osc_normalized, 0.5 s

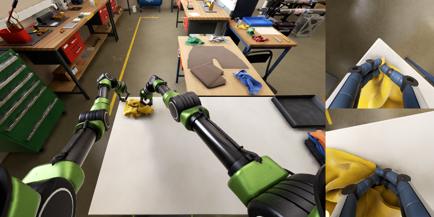R 713 119 19, 0 4 -100, -5 -100 -4, 0, tips 0 -6 143, 12 -2 143, -12 2 145. L 772 303 20, 0 0 -100, 59 -81 0, 0, tips 0 9 145, 12 -3 147, -12 -4 146. Base. Head 0 52. Camera 111 2 745, 62 0 -79, 0 -100 0

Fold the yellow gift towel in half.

[-0.001, 0.002, 0.285, 0.000, 0.000, 0.000, 1.00, 0.000, 0.000, 0.000, 0.000, 0.000, 0.000, 0.000, 0.000, 0.000, 0.000, 0.002, 0.283, 0.000, 0.000, 0.000, 1.00, 0.000, 0.000, 0.000, 0.000, 0.000, 0.000, 0.000, 0.000, 0.000, 0.000, 0.000, 0.000, 0.000, 0.000]
